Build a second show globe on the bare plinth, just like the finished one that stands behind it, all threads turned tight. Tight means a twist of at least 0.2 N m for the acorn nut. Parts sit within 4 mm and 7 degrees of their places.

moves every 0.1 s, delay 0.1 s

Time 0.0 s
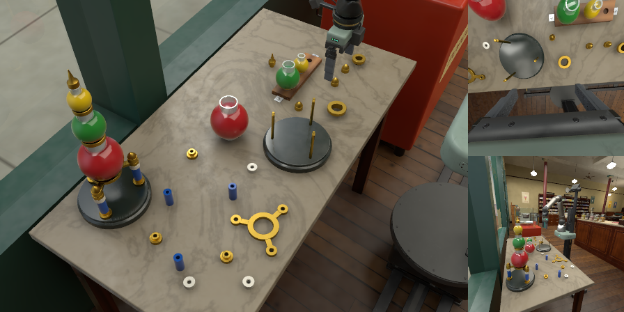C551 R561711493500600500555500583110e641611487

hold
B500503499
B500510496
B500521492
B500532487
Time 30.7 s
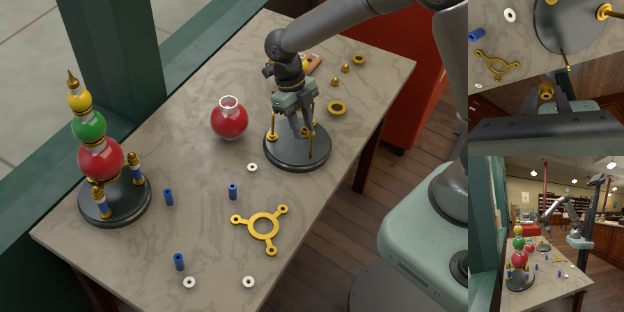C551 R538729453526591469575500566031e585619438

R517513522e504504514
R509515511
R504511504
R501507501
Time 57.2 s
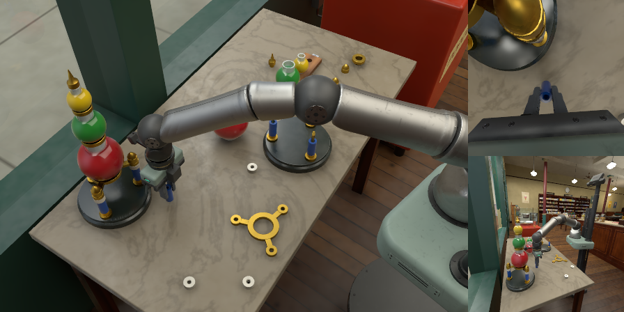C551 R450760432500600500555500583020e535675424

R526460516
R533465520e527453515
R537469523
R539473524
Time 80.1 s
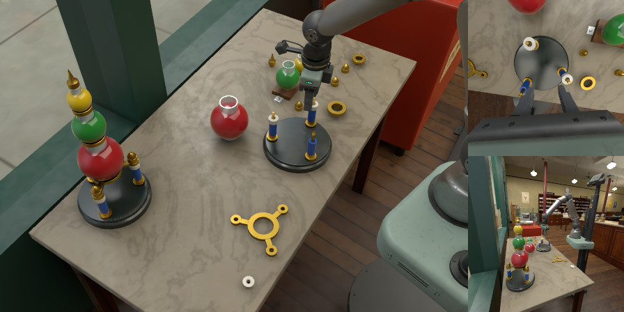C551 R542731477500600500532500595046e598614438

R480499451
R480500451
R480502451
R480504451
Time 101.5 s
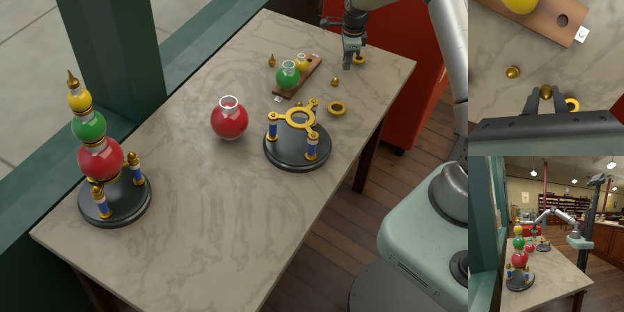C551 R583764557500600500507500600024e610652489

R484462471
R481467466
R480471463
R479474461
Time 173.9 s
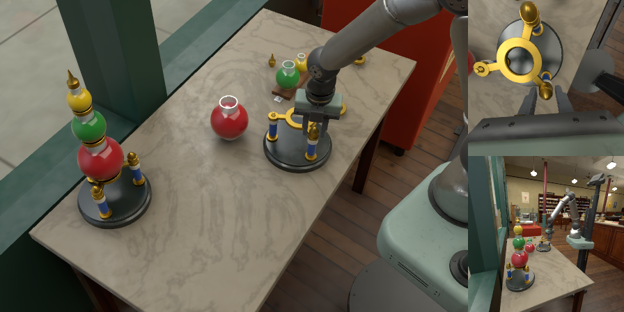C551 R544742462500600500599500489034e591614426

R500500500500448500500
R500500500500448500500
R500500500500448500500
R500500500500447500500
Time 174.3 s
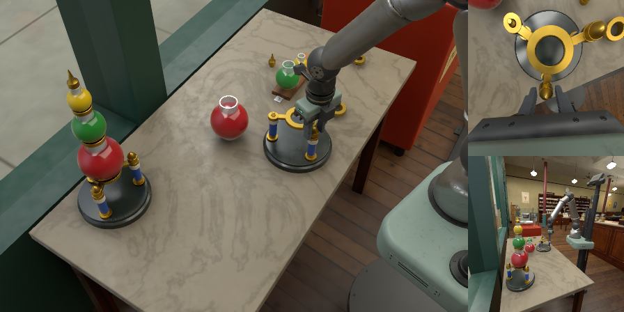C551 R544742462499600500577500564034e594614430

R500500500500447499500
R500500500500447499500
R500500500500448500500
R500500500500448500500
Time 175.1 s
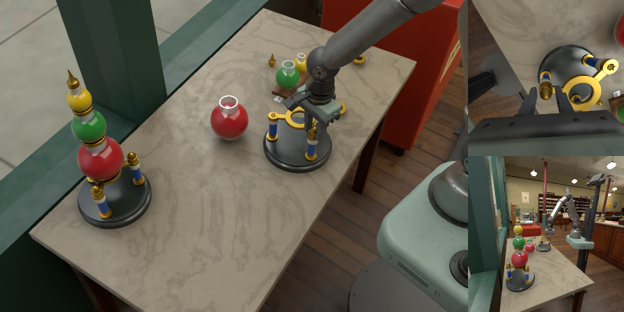C551 R544742462500600500432500573034e599614438

R500500500500447500500
R500500500499447500500
R500500500499448500500
R500500500500448500500
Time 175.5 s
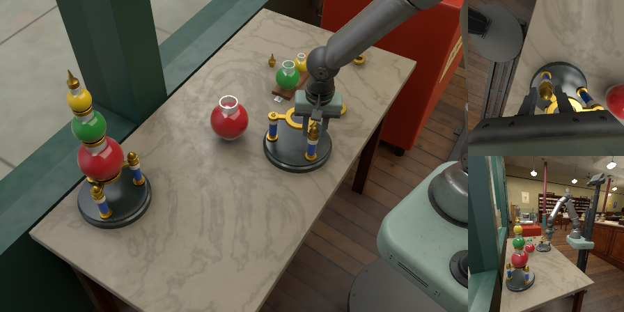C551 R544742462500600500400500502034e602615443

R500500500500453500500
R500501500500466500500
R500501500500480501500
R500500500500492501500
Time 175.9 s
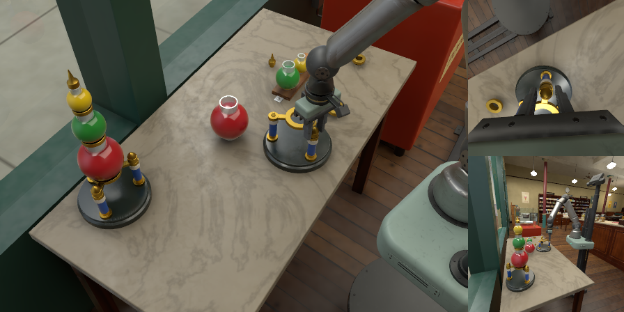C551 R544742462501600500421501439034e604617448

R500500500
hold
R500500500500500499466
hold
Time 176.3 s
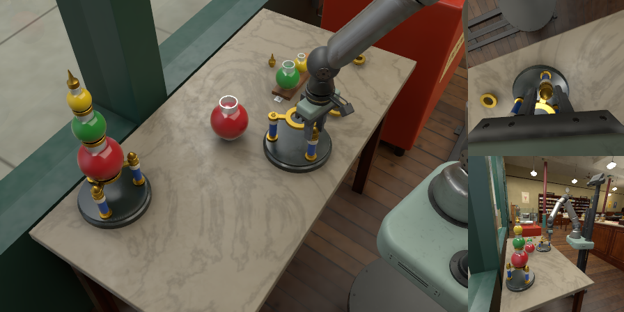C551 R544742462500600500426500433034e605617449

hold
hold
R500500500500509500500
R500500500500529500500
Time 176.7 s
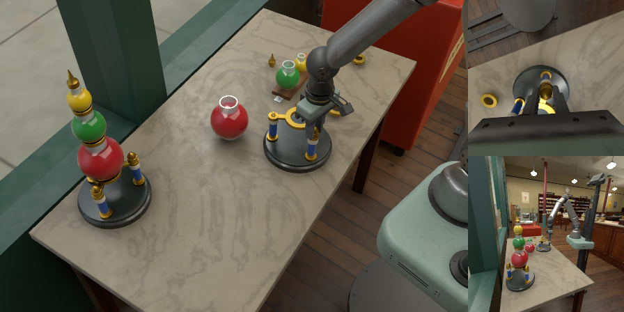C551 R544742462500600500426500433024e605617449

R500500500500546500500
R500500500500552500500
R500500500500553500500
R500500500500553500500
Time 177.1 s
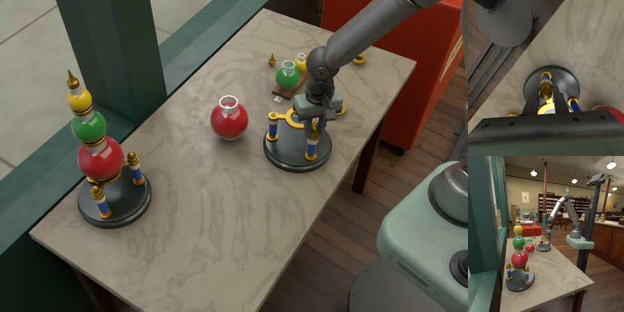C551 R544742462500600500401500486024e602616445

R500500500500553500500
R500500500500553500500
R500500500500553500500
R500500500500553500500
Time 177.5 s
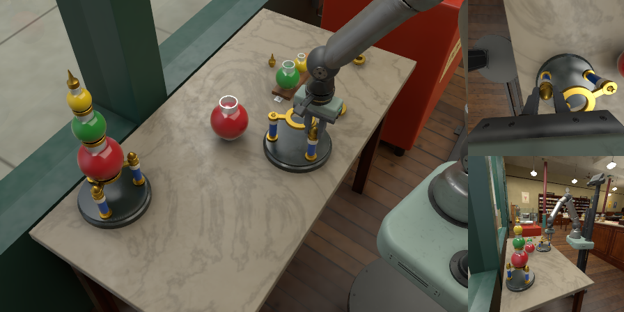C551 R544742462500600499422500563024e599615439

R500500500500553500500
R500500500500553500500
R500500500500553500500
R500500500500553499500
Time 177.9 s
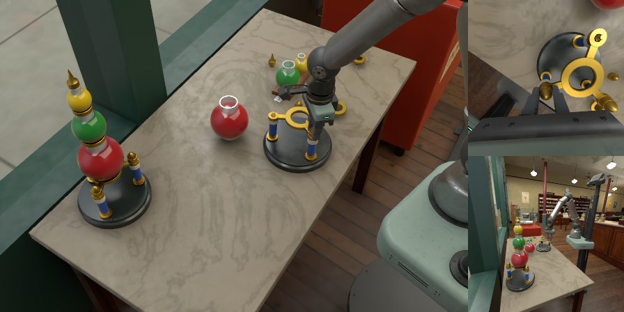C551 R544742462500600500492500600024e597614435

R500500500500552499500
R500500500500552500500
R500500500500553500500
R500500500500553500500
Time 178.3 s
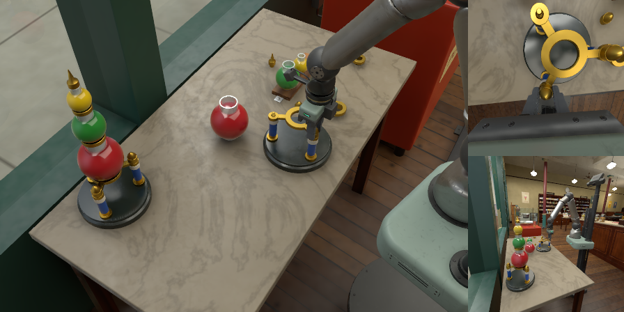C551 R544742462500600500566500575024e594614431

R500500500500553500500
R500500500500553500500
R500500500500553500500
R500499500500553500500
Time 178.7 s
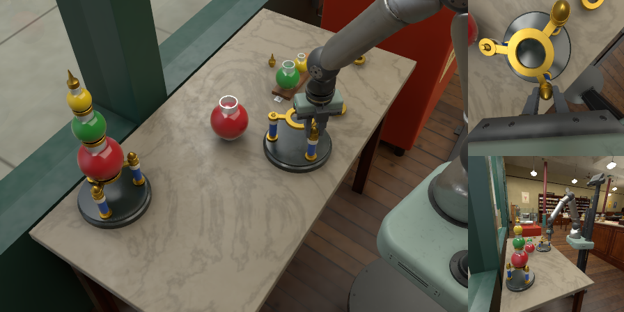C551 R544742462500600500600500503024e591614427

R500499500500553500500
R500499500500553500500
R500499500500553500500
R500500500500554500500
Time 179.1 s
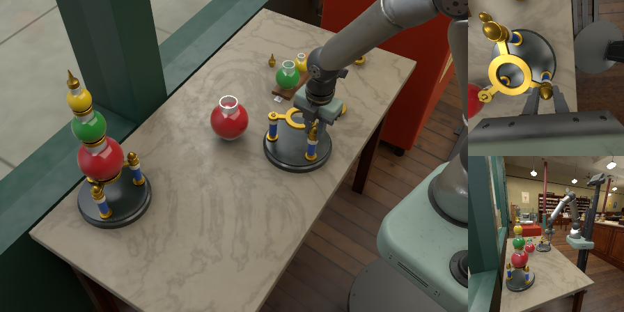C551 R544742462500600500572500430025e589614423

R500500500500555500500
R500500500500554500500
R500500500500546500500
R500500500500525500500
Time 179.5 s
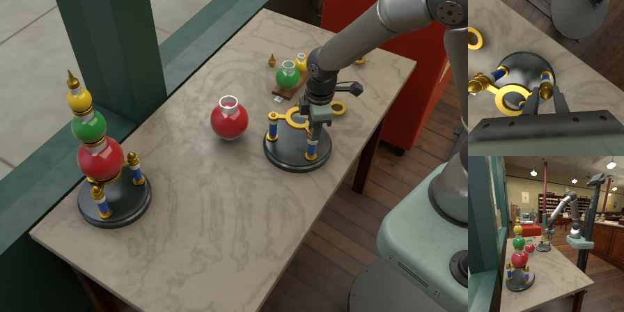C551 R544742462500600500499500400025e586615419

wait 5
R500501500
hold
hold
R500501500500500500513
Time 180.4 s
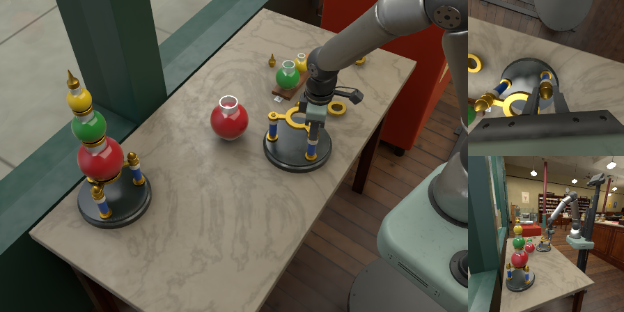C551 R544742462500600500477500403024e585615418

hold
hold
hold
R500500500500492500500
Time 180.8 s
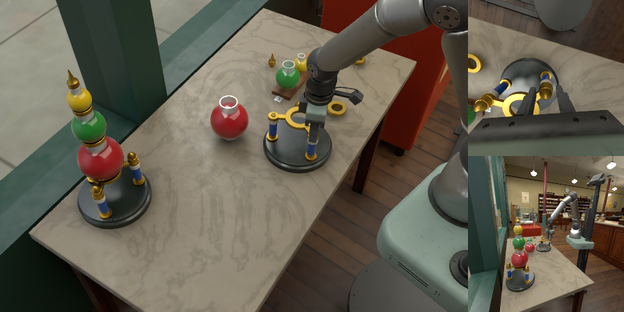C551 R544742462500600500477500403037e585615418

R500500500500471500500
R500500500500453500500
R500500500500447500500
R500500500500447500500
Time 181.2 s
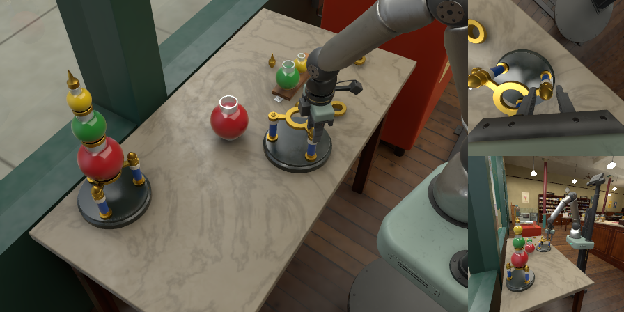C551 R544742462500600500527500404037e586615420

R500499500500447500500
R500499500500447500500
R500500500500446500500
R500501500500446500500
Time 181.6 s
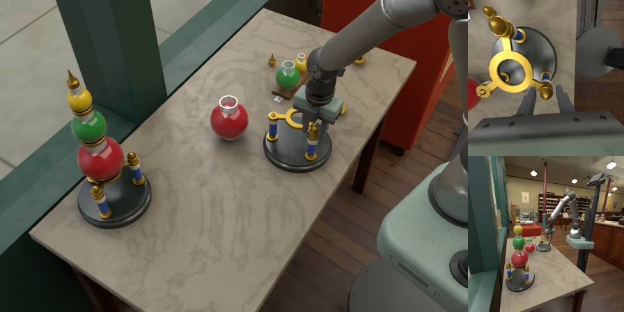C551 R544742462500600500589500454037e589614424

R500500500500447500500
R500496500500455500500
R500487500500476500500
R500476501500493500500
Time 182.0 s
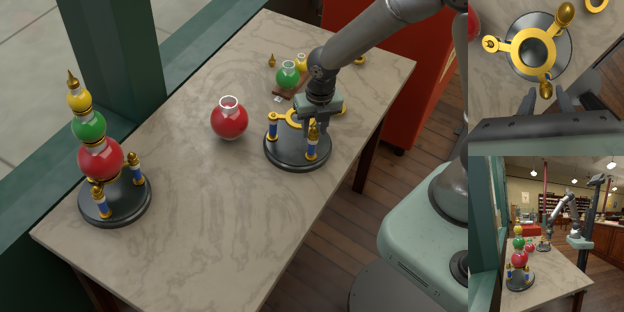C551 R544741462500600500597500523037e592613428

R500467505500497500500
R500465515500495500506
R499473530500492500500
R498485542500489499500
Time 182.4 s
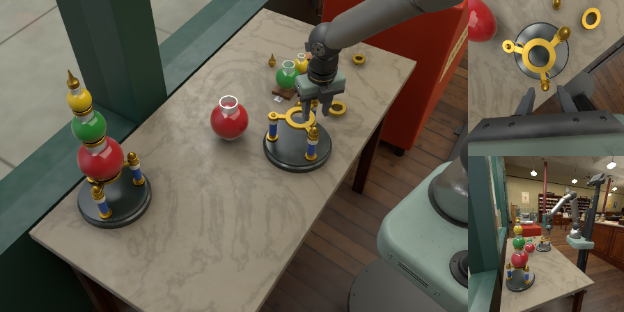C551 R544727466499600501595500530043e600610424

R497498549499486499500
R497507552500484500500
R498515551500484500500
R498521548500483500500
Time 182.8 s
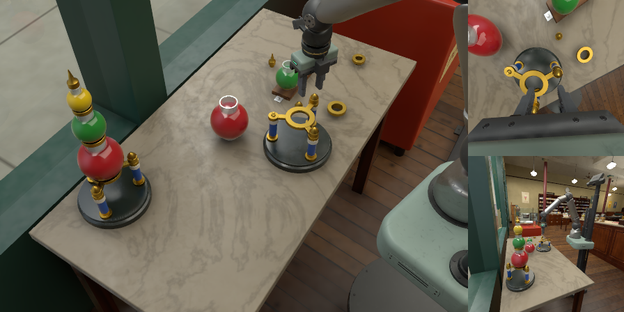C551 R543727488500600500586500551043e595614434

R497528546501483500500
R498533542501484501500
R498538537500484501500
R499542531500486500500
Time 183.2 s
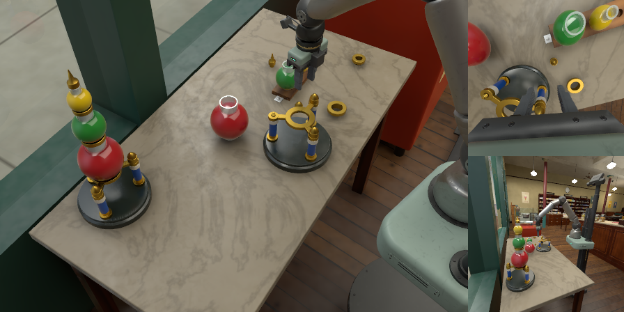C551 R542739508500600500571500571043e588624450

R498543521501488500500
R499539513501491501500
R499531506501494501500
R499521502501497500500
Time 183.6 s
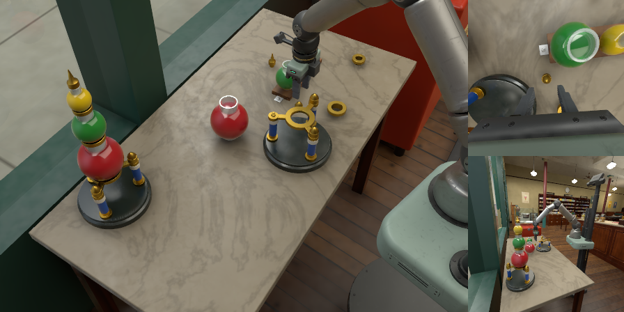C551 R542757516500600499558501581043e583636464

R500512500
R500506500
R500503499
hold
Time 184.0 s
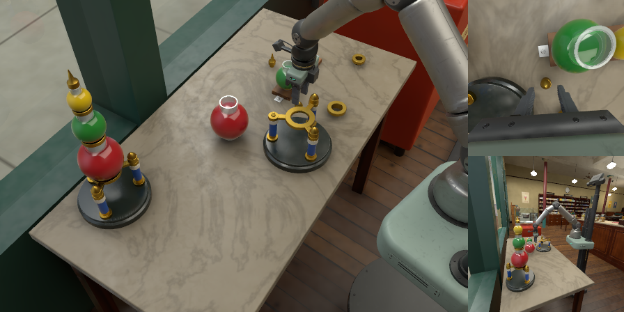C551 R542762517500600500557500582043e581639466

hold
R500506500
R500513501
R500519501
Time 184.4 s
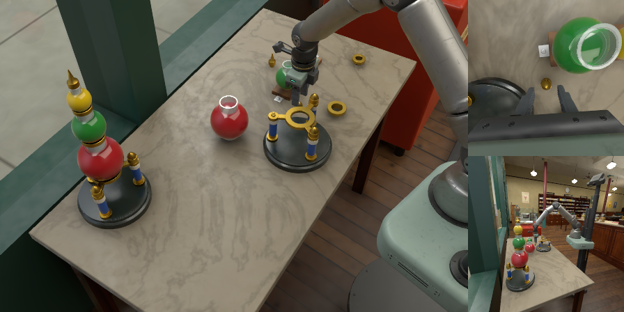C551 R542764516500600500557500582043e581640467

R500520500
R500516500
R500510500
R500505500
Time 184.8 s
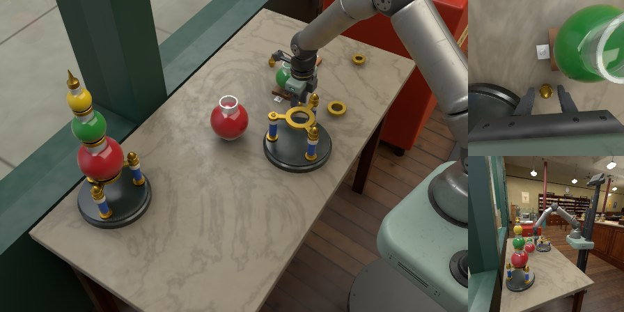C551 R542772517500600500557500582043e579644469

hold
hold
R500500500500499500460
R500500500500499500460
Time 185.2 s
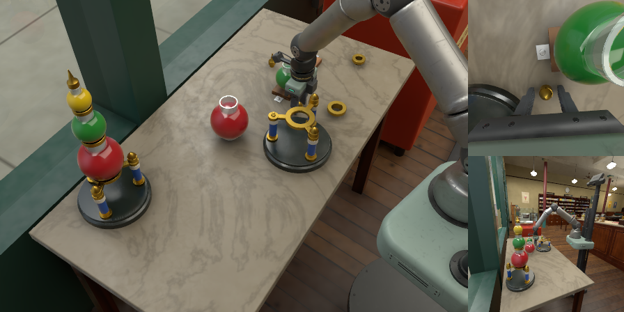C551 R542772517500600500557500582038e578645470

R500500500500500500475
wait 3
R500490500500499500500
R500478499500498500500
R498463495500495500500
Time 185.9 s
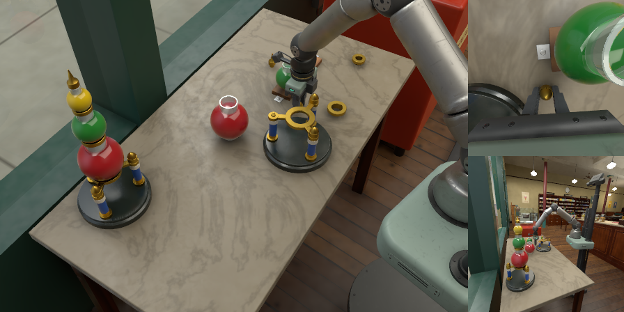C551 R541771517500600500556500583024e579644469

R494454491500491500500
R490451484499489500500
R486454478499487500500
R482459471500485500500
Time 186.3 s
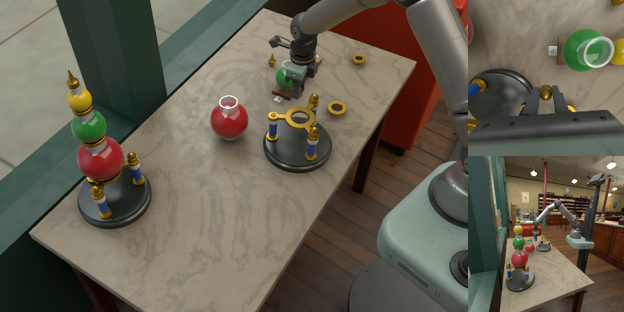C551 R539752512500600500546500589024e584633462

R479463466500485500500
R477470462500485499500
R475477459500486499500
R474486459500488500500
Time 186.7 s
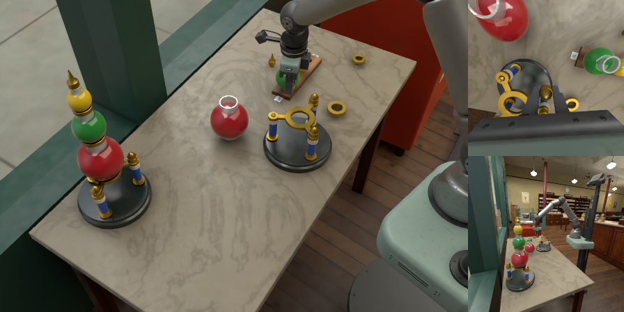C551 R530736498500600500524500597024e587625450

R476494462499490500500
R483505472499493500500
R489511483500496500500
R495511493
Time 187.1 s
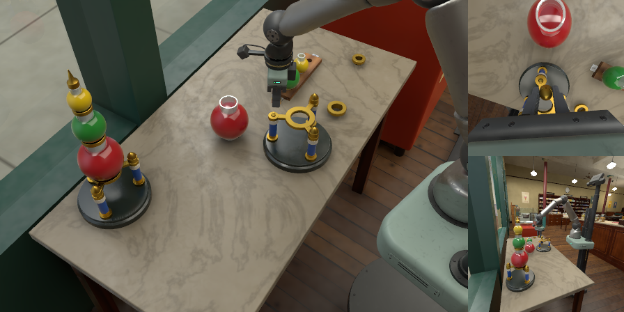C551 R520733482500600500509500600024e584623444

R499507498
hold
R500501501
hold
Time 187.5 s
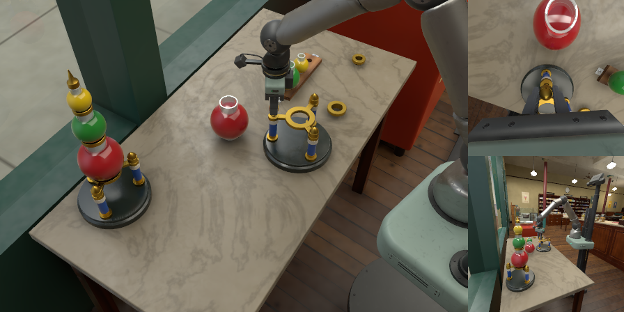C551 R519736480500600500508500600024e583624445

hold
R500502500
R500506500
R500508500
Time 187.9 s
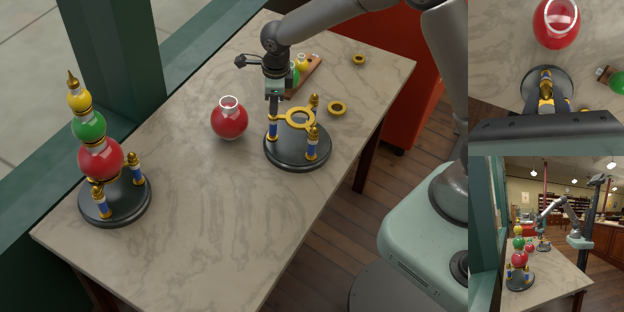C551 R519737480500600500508500600024e582624445

R500508500
R501507500
R500505500
R500502500
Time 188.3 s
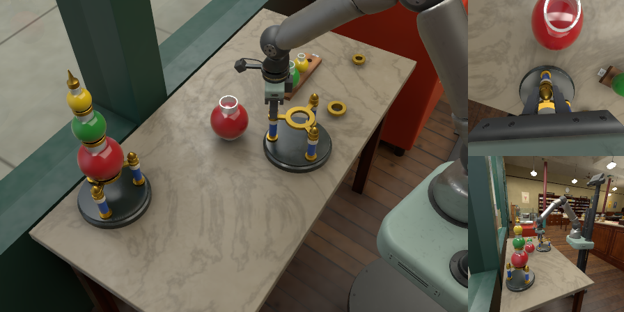C551 R519741480500600500508500600024e581625446

hold
hold
R500502500500521500500
R500502500500542500500
R500502500500549500500
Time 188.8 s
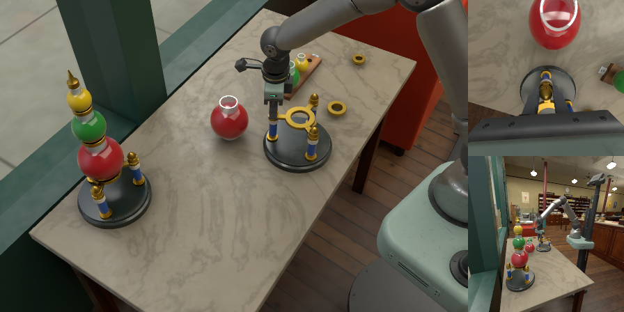C551 R519741480500600500520500598024e580625445

R500502500500550500500
R500502500500550500500
R500502500500550500500
R500502500500551500500
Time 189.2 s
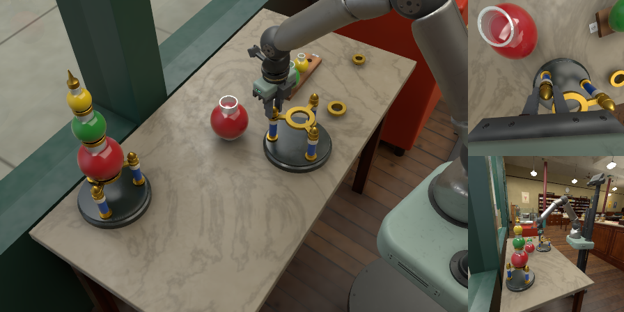C551 R519741480500600500581500558024e577625440

R500502500500551500500
R500502500500550500500
R500502500500550500500
R500502500500551500500
